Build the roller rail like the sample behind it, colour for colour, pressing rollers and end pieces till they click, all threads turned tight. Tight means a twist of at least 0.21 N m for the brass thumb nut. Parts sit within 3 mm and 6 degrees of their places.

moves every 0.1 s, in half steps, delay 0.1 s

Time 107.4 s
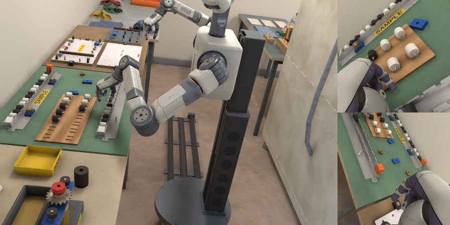C529 R491648739500600500423500437025t515519624i515575625m506543574r490540566l479539559e583629767 L446692615500600500600500499020t515478624i515428626m507457572r490460563l478461557e497672540

L502526500r500500502
L502534500l501500501e507508495
L500542498e509508493
L498544496
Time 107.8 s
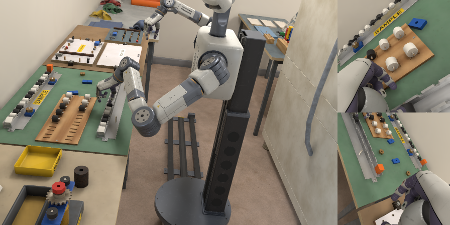C529 R492648739500600500423500437025t515519624i515575625m506543574r490540566l479539559e583629767 L446693615499600501600501499019t514476623i515428626m506456574r490460566l479461559e497672540

Lt501502502
hold
Lt502503503
L497538494t502511503i500493500
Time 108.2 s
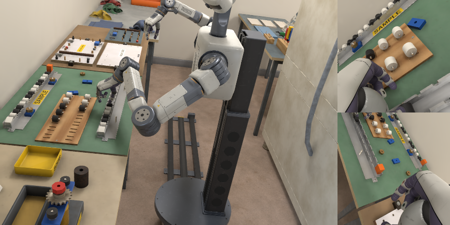C529 R492648739500600500423500437025t515519624i515575625m506543574r490540566l479539559e583629767 L446693616500600501600500499019t514476623i515428626m506456574r490460566l479461559e497672540

L495518493t502514502
L488496487t502516502
L465482466t501517501
L442474443t500512500
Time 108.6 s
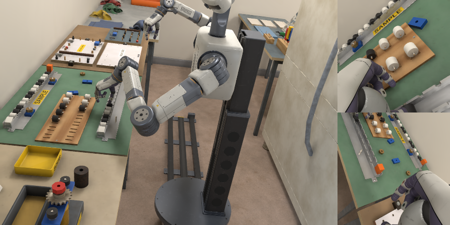C529 R491648739500600500423500437025t515519624i515575625m506543574r490540566l479539559e583629767 L444693614501600500600499499033t516487626i515421626m506456574r490460566l479461559e496671539

L424478427t499499499
L416490424t499494499
L411500423t499493499
L413502422
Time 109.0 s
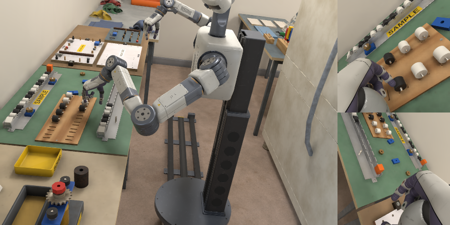C529 R491648739500600500423500437025t515519624i515575625m506543574r490540566l479539559e583629767 L429689599500600500600500499035t516489625i515421626m506456574r490460566l479461559e497666532

L416500424
L416498424e491472489
L416500424
L420502428
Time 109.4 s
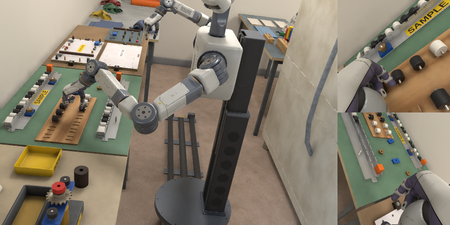C529 R491648739500600500423500437025t515519624i515575625m506543574r490540566l479539559e583629767 L411689584500600500600500499032t515486624i515421626m506456574r490460566l479461559e495660530

L438512445
L461520467
L484516488
L496506497500498500500
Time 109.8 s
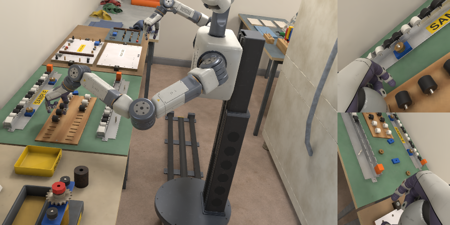C529 R491648739500600500423500437025t515519624i515575625m506543574r490540566l479539559e583629767 L399692574500600500600500499032t515486624i515421626m506456574r490460566l479461559e494659531

hold
L500500500500500500500
hold
hold
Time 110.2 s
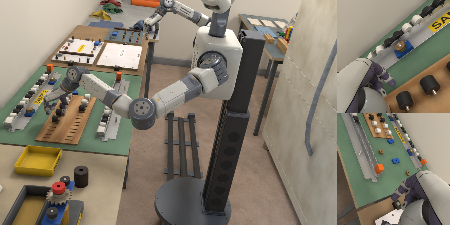C529 R491648739500600500423500437025t515519624i515575625m506543574r490540566l479539559e583629767 L399692574500600500600500499032t515486624i515421626m506456574r490460566l479461559e494659531

L502512500t500496500i500505500
L502524502
L502524502t500496500i500505500
L500512500t500496500i500506500
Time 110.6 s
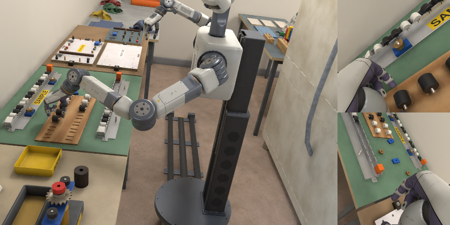C529 R491648739500600500423500437025t515519624i515575625m506543574r490540566l479539559e583629767 L400695574500600500600500499027t515483624i515425626m506456574r490460566l479461559e494661531

L500504500t500496500i500506500
Lt500496500i500506500
Lt499496500i499506500
Lt499496500i499506500
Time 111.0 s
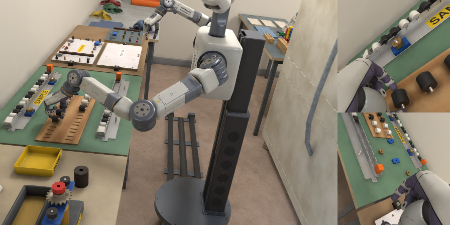C529 R491648739500600500423500437025t515519624i515575625m506543574r490540566l479539559e583629767 L400696574500600500600500499019t515478624i515432626m506456574r490460566l479461559e494661531

Lt500496500i500506500
Lt500495500i501507500
Lt500495500i501507500
Lt500498500i501507500
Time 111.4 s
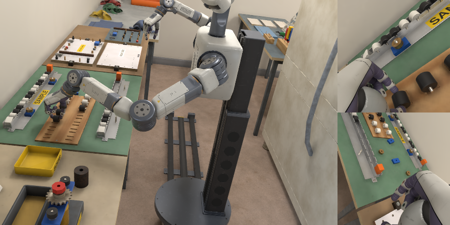C529 R491648739500600500423500437025t515519624i515575625m506543574r490540566l479539559e583629767 L400696574500600500600500499012t515474625i516438626m506456574r490460566l479461559e494661531

Lt500497499i500506498
Lt501491497i501510496m500500498r500500499l500500499
Lt502484496i502514495m500500497r500500497l500500497
Lt502483496i503514495l501500497
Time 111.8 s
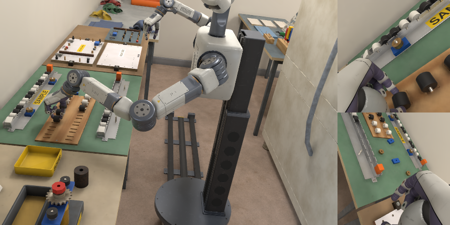C529 R491648739500600500423500437025t515519624i515575625m506543574r490540566l479539559e583629767 L400696574500600500600500499011t515475624i516440626m506456573r490460565l479461558e494661531

Lm500500497r500500497
L500490500m500500497r500500497l501499498
L505468505m500500497l500500498
L519454520
